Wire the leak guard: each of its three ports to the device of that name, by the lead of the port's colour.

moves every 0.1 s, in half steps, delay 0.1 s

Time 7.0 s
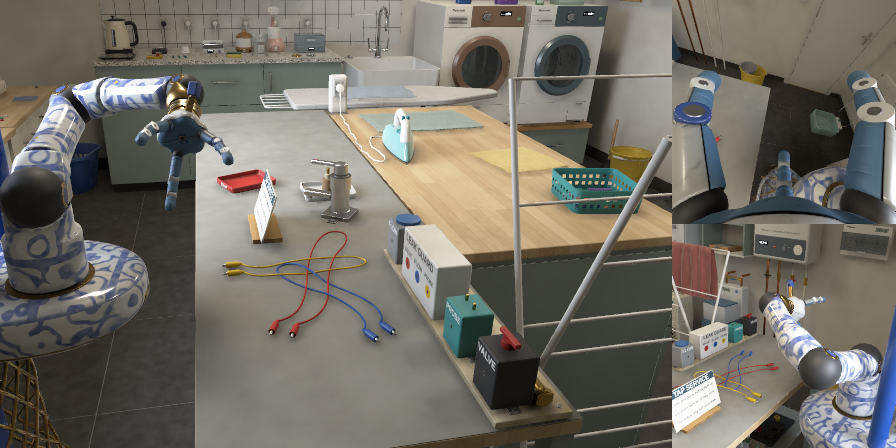C524 R430579488515531406402519491142t500418647i571541647m429541647e348575581

hold
B504496500
B512486500
B523474501
B531466501
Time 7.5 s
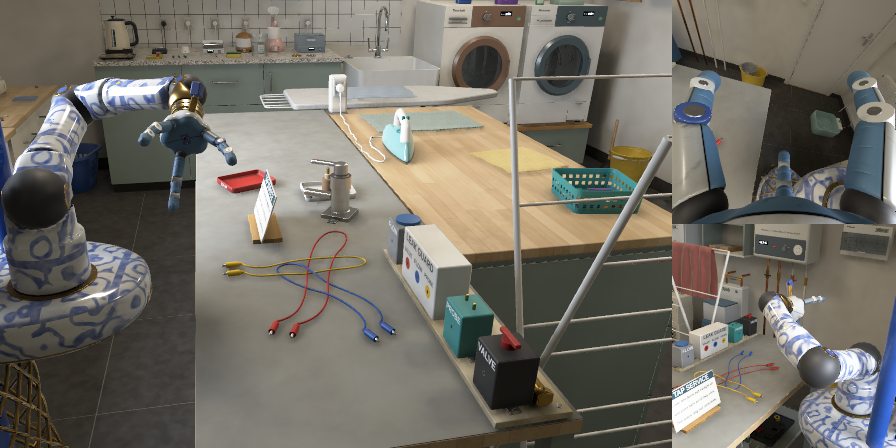C524 R435579484515531406402519491142t500418647i571541647m429541647e354575576

B532466501
B526471500
B515483500
hold
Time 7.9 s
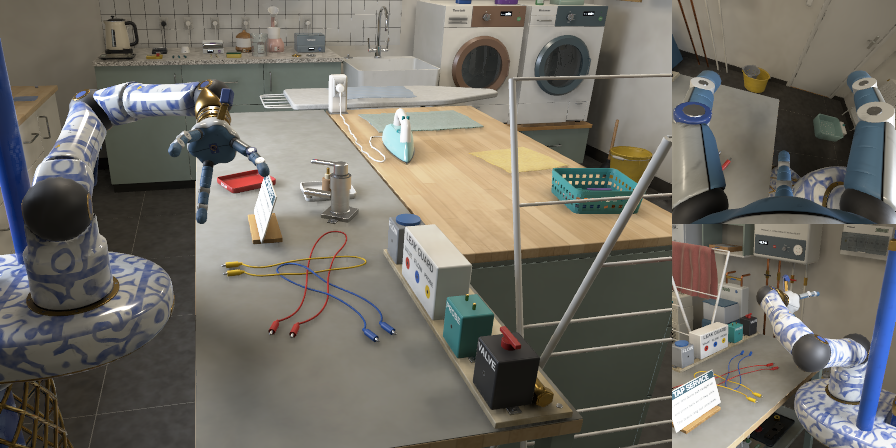C524 R448580474515532406402519491142t500418647i571541647m429541647e365575567

hold
hold
hold
hold
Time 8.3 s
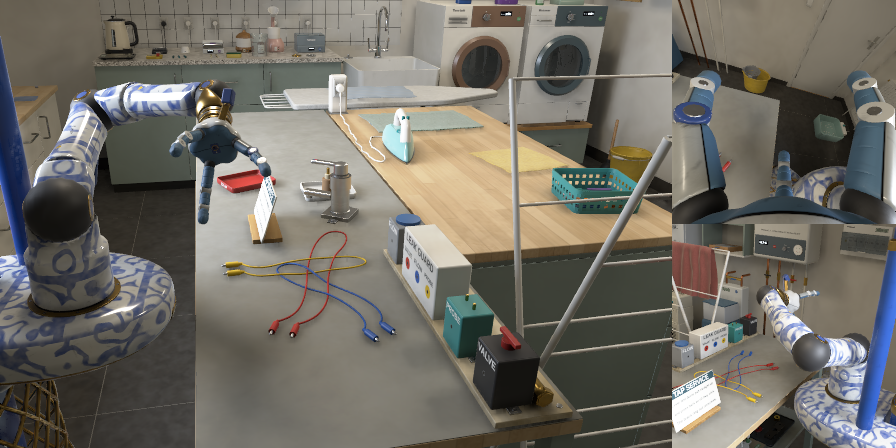C524 R447579474515531406402519491142t500418647i571541647m429541647e366575566

hold
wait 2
Rt500504500i494497501m506497501
Rt500520506i479488506m521488506
Rt500538507i475485506m525485506
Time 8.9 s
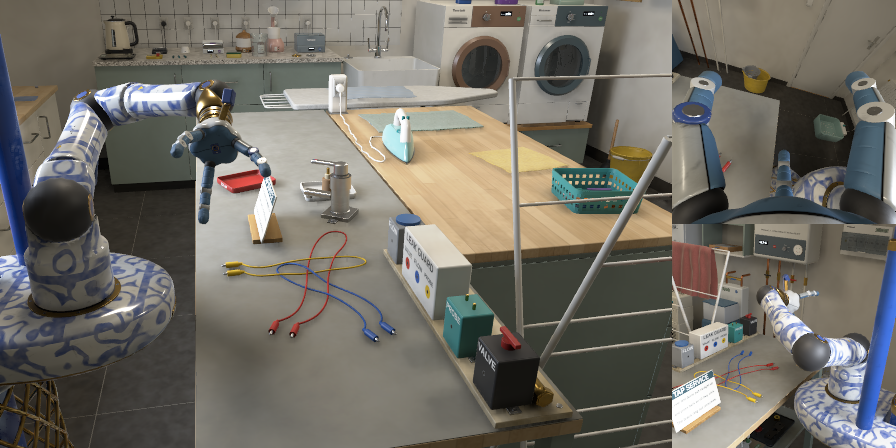C524 R448579474515531406402519491133t500424648i564537649m436537649e366575566

Rt500538505i475485504m525485504
Rt500532500i474485500m526485500
Rt500521498i475486498m525486498
Rt500516496i478488496m522488496
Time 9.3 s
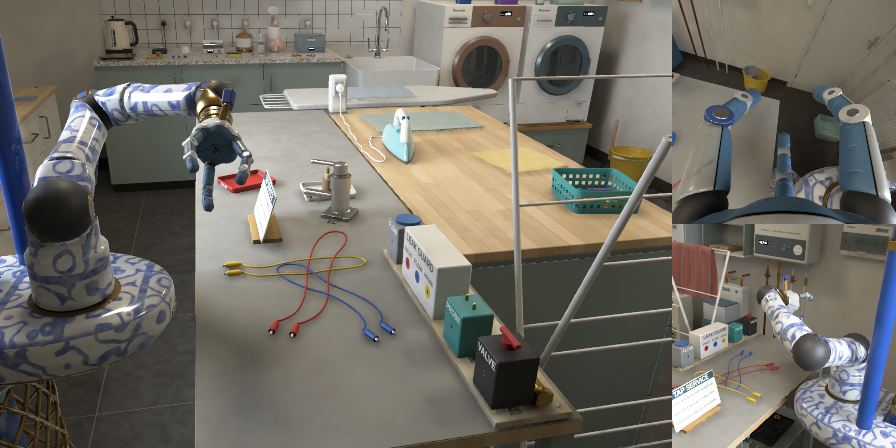C524 R448579474515531406402519491056t500467653i532519652m468519652e366575566

Rt500514494i484491495m516491495
Rt500509495
hold
hold
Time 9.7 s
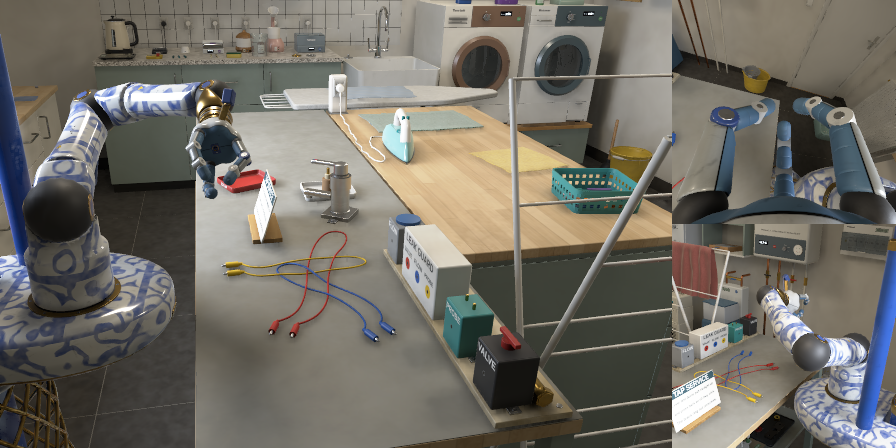C524 R448579474515531406402519491023t500481647i517510647m483510647e366575566

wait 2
R502500502500498504500
R504500504501494512500
R506500508501490522500
R507498510500484532500
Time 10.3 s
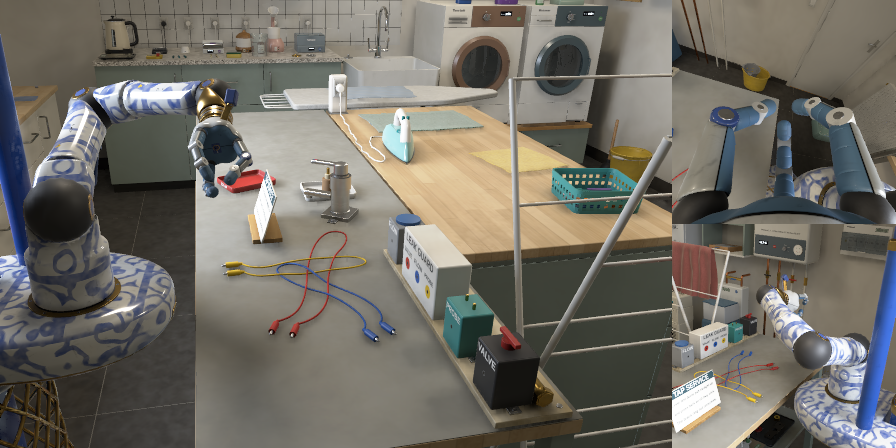C524 R448580475516533407401511487022t500481647i517510647m483510647e365572565

R511498515500480540500e487460483
R513498517499474548500e485456479
R515498521499468558500e483446473
R517498525497462566500e482434463
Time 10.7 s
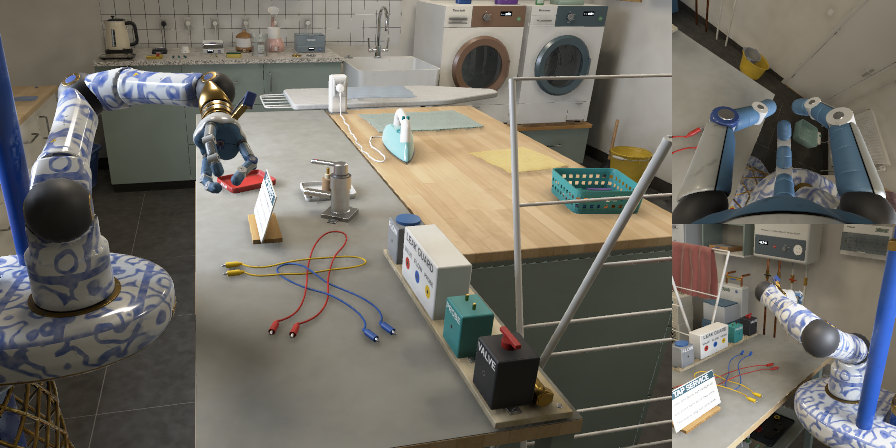C524 R451579478520539410408477470022t500481647i517510647m483510647e362562561

R519498527496458570500e482428455
R522496531494450576500e485424447
R524494533492444580500e487420439
R524494535490438584500e492418429
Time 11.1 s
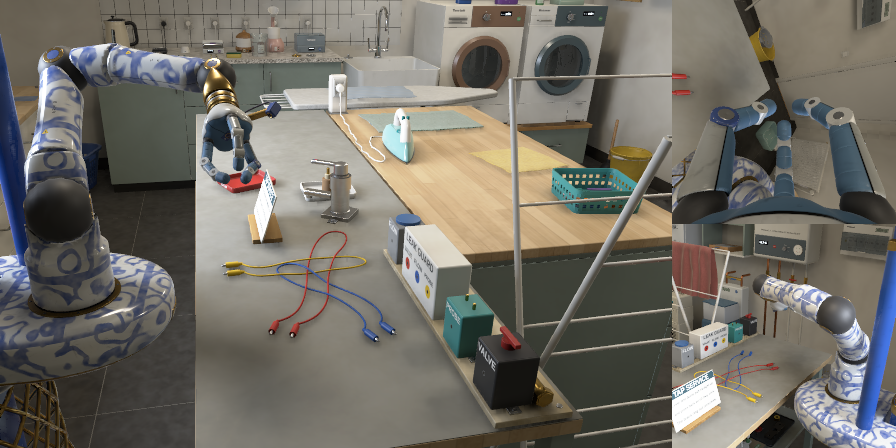C524 R456579485526548416448434446022t500481647i517510647m483510647e359547550

R528494540487430585500e498418422
R530492540483424585500e505422414
R530488538479420585500e511426408
R530480530478418581500e519434407
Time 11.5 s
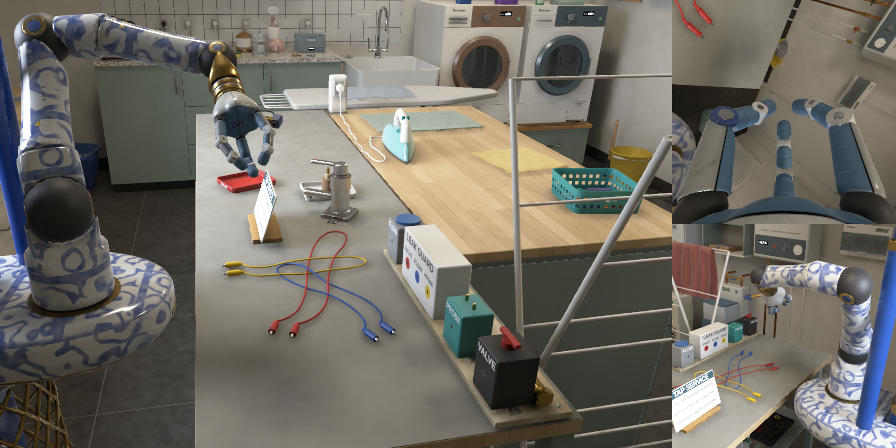C524 R461578492534557425516418445022t500481647i517510647m483510647e359534537

R533474518476418579500e527440405
R536472508472418575500e535448408
R538472500468418570500e541456408
R540476494466418568500e549464410
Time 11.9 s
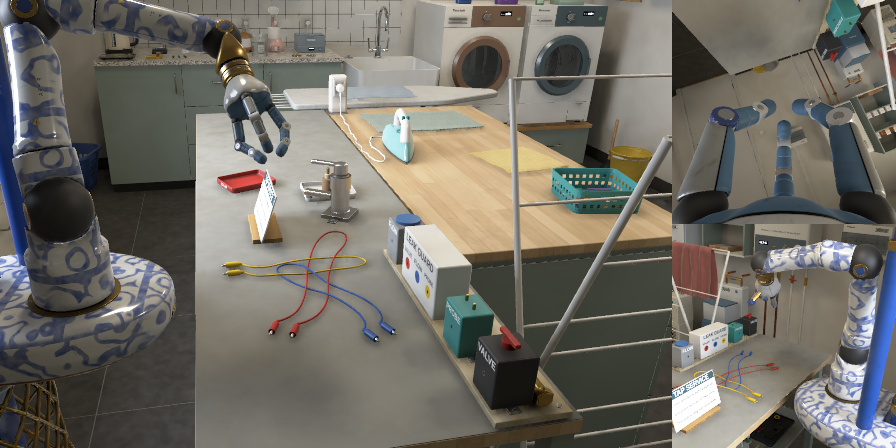C524 R469572496541566437584445496022t500481647i517510647m483510647e367519513

R545482490466418566500
R549490489465420562500
R549496489465420560500
R551504489465422558500
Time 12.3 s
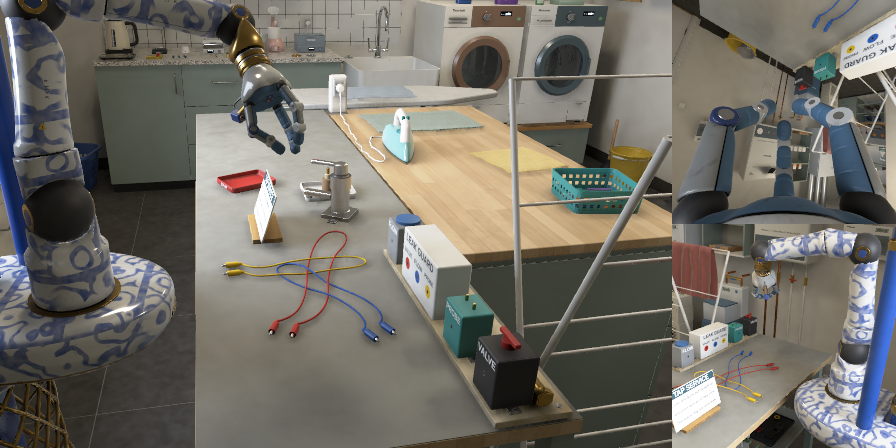C524 R479570494542572445583494555022t500481647i517510647m483510647e379515496

R553512489465424556500
R553518489467428552500e575508442
R551524491467430548500
R548528495470434544500
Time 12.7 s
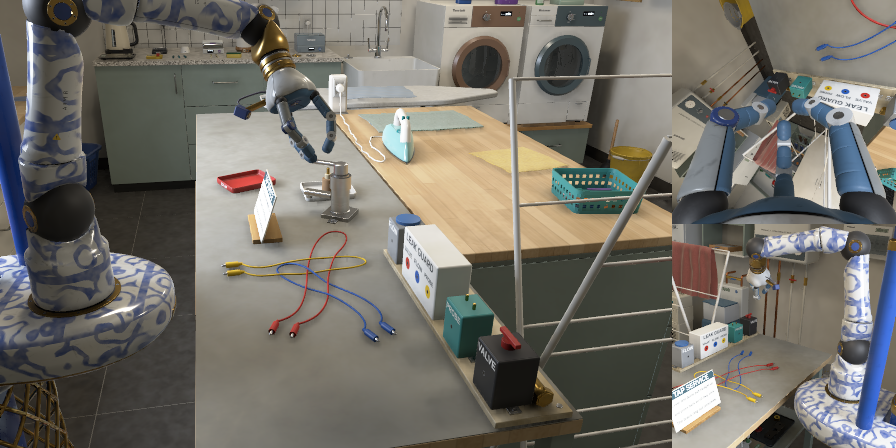C524 R489573492541576449545532583022t500481647i517510647m483510647e391515485

R546530494472438543500
R542532494474442539500
R536532498476448535500
R532532500478454531500e547520486
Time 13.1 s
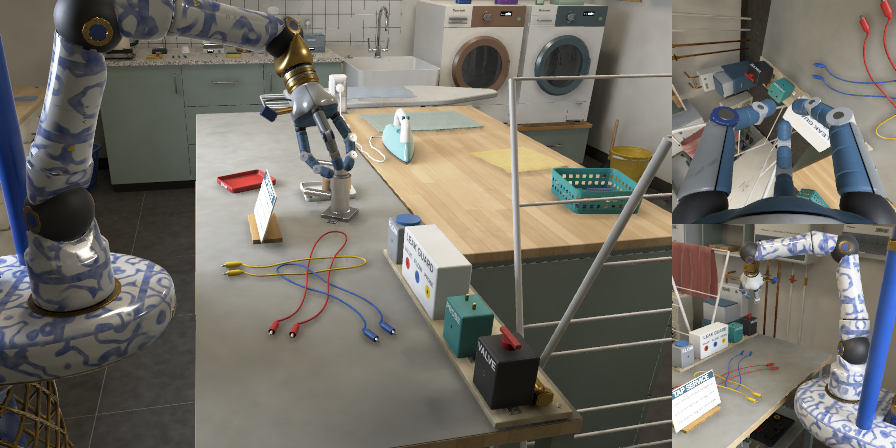C524 R498579491539578451494555583022t500481647i517510647m483510647e406519477

R530532500481460527500
R524526501485466523500
R518522501487472519500
R514518501491480514500
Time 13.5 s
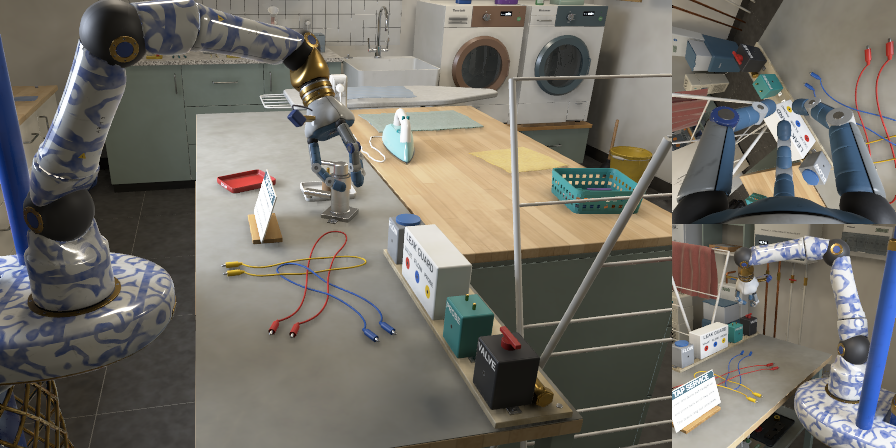C524 R504586491536579451459561568022t500481647i517510647m483510647e417525474

R508512500494486508500
R504506500
hold
R500500500500500500500
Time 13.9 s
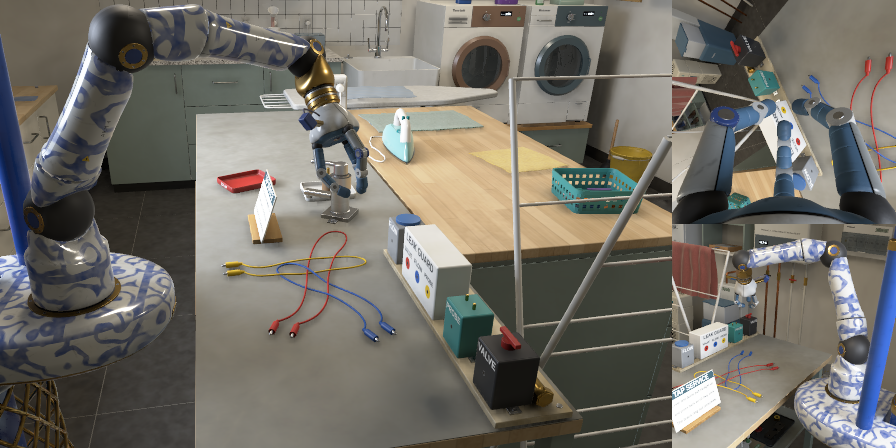C524 R505588492537579451453561563022t500481647i517510647m483510647e418526474

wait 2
R500500500
R500506500e498508500
R500518500e498520500
R500530500e498532500
